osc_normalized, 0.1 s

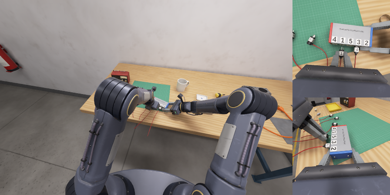R 586 -94 19, 40 75 -53, 88 -47 0, 61. L 563 3 29, 39 -19 -90, -44 -90 0, 14. Camera 55 6 636, 71 6 -71, 9 -100 0

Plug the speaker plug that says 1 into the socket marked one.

[0.000, 0.000, 0.000, 0.000, 0.000, 0.000, 0.08, 0.003, -0.002, 0.001, 0.006, 0.015, -0.007, 1.00]
